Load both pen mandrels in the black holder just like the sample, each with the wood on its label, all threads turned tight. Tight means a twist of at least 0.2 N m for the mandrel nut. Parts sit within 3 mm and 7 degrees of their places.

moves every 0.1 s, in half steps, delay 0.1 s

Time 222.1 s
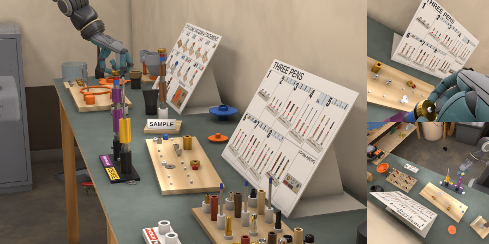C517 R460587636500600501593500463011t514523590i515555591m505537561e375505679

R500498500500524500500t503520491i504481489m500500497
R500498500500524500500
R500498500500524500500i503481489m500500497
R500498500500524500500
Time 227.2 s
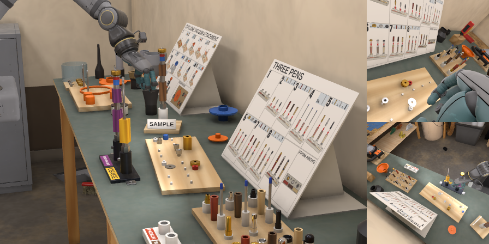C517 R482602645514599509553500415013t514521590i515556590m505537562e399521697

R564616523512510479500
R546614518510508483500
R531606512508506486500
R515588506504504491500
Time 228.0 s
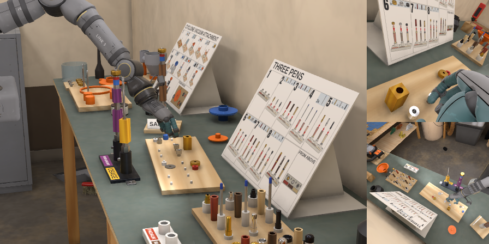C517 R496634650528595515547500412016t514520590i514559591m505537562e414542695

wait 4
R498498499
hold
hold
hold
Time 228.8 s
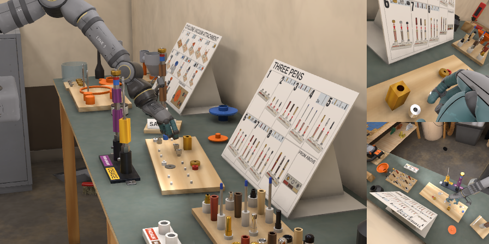C517 R496634650529595515547500412016t514520590i514559591m505537562e414542695

R511510498
R521520495
R525530493
R520534492
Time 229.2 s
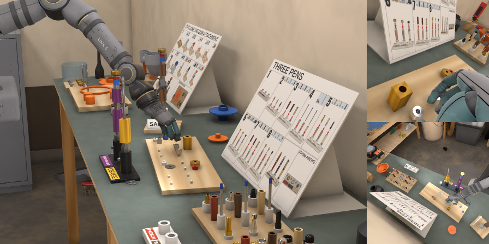C517 R497636650528595515547500412016t514520590i514559591m505537562e414544695

R512530496
R506524499
R502514501
R500508500
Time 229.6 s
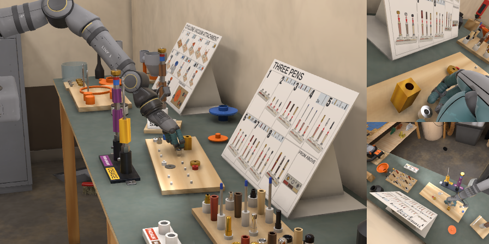C517 R500641649528595515547500412016t514519590i514559591m505537562e416550694

hold
Rt500503500i500497500
Rt500505500i500495500
hold
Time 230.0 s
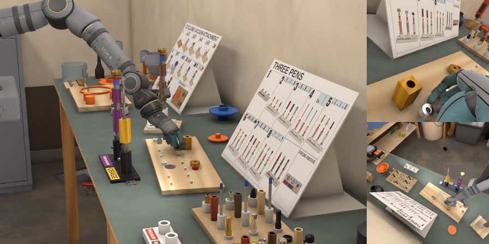C517 R500642649529595515547500412014t514521590i514557592m505537562e417551694

Ri500495500
Rt500502500i500495500
Rt500502500i500495500
Rt500502500i500495500
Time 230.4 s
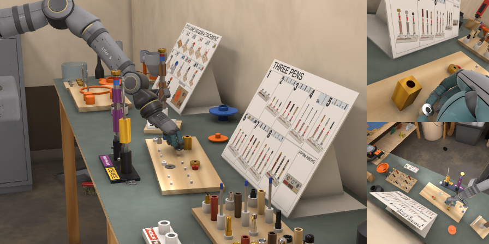C517 R500642649529595515547500412006t514525591i515551592m505537562e417551694

Rt500503500
Rt500500499i500498499
Rt500500499m500500498
Rt501502498i501497498m500500497
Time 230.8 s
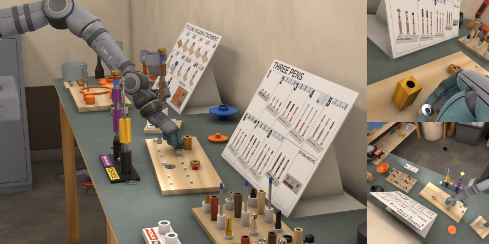C517 R500642649529595515547500412005t514525591i515550592m505537562e417551693

Rt501503499
Rm500500497
hold
hold
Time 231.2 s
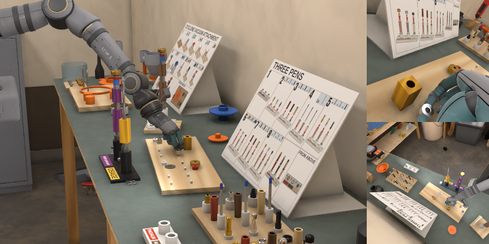C517 R500642649529595515547500412005t515526590i516549592m505537559e417551694

R500486500
R500472500
R500450500
R500432500
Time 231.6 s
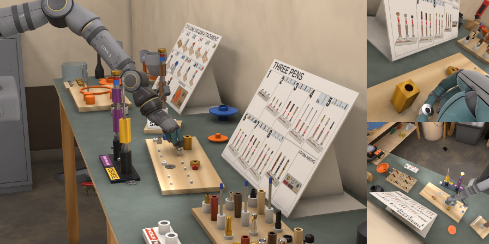C517 R500639649529595515547500412005t515526590i516549592m505537558e416550694

R500406500
R500384497
R495370494
R489366487500496500500
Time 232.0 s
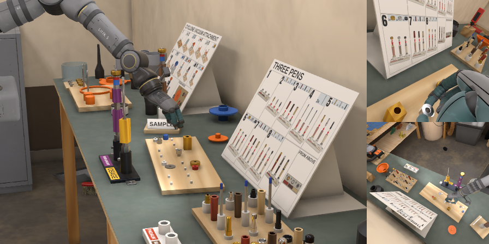C517 R500624649529594515547500412005t515526590i516549592m505537558e413541695

R473374469500484500500
R457386447500470500500
R442398430500460500500
R436402420500456500500
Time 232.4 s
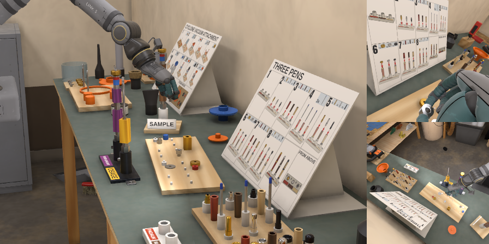C517 R495604643527594518556500417005t515526590i516549592m505537558e405526689

R431406417498454499500
R429412413498454499500
R424422410500454497500
R423434408500454497500
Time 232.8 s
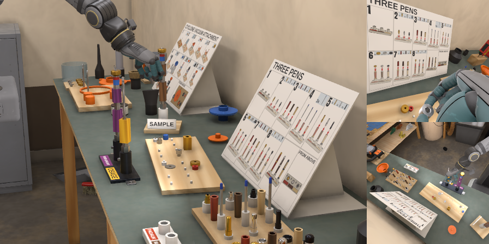C517 R482587628521595524577499436005t515526590i516549592m505537558e387512666

R426450411500458497500
R431466417500462497500
R445482432501470498500
R458490448501478498500
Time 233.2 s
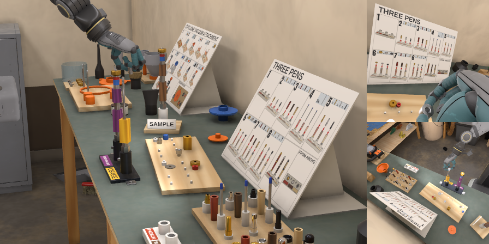C517 R471581616518595527588497453005t515526590i516549592m505537558e380512658

R475496470
R488498486500494500500
hold
hold
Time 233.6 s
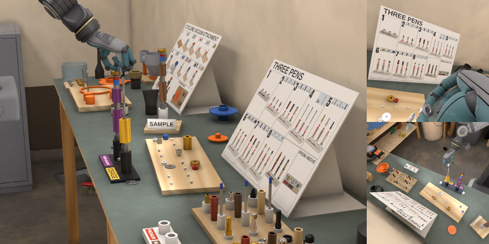C517 R466580610516594529592497460005t515526590i516549592m505537558e378513654

hold
hold
hold
R502502501
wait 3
R505498511
R509500519
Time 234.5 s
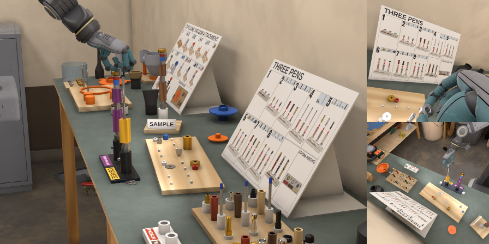C517 R466580610516594529592497460005t515526590i516549592m505537558e378513654

R509502519
R507506510
R503510502
R502512501
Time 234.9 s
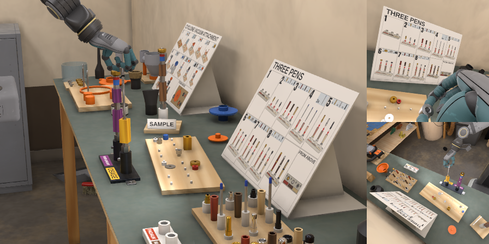C517 R468581613516594529592497460005t515526590i516549592m505537558e378513654

R500510500
hold
hold
hold
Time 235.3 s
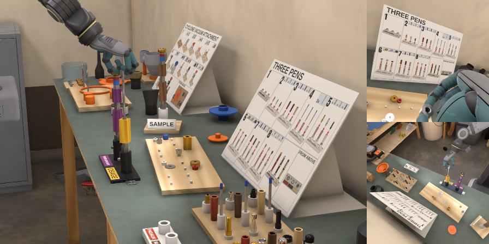C517 R468582613516594529592497460005t515526590i516549592m505537558e378513654

R502516501
R502536501
R502560501
R500576500
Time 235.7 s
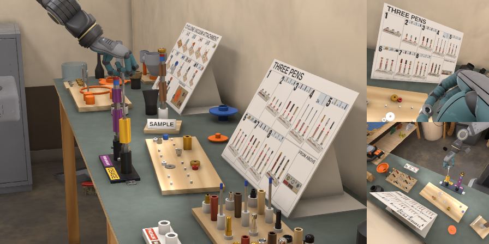C517 R468584613516594529592497460005t515526590i516549592m505537558e379514653

R500588500
R500592500
R502584501
R502572501
